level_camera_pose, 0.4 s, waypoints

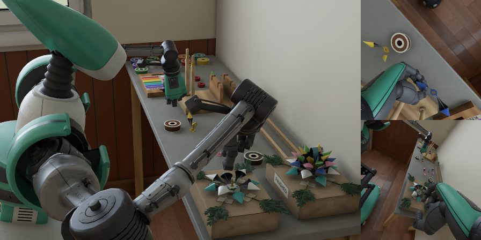R 94 519 922, -9 99 6, 1 -6 100, 13, tips 17 27 106, 17 66 108, 6 44 74, -10 40 66, -22 39 59. L -38 709 1753, -3 62 78, -19 -77 61, 9, tips 15 -35 125, 24 -58 126, 6 -58 125, -9 -40 64, -21 -39 57. Base. Camera 774, 0 42 91, 100 0 0
R523630480491599506501494600013t500500500i500500500m500500500r500500500l500500500 L491677688497562578481423561009t500500500i500500500m500500500r500500500l500500500 B500500500

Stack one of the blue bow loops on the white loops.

R524630480491599506501494600013 L496665668464562570457423547005t500498500i500502499m500500499
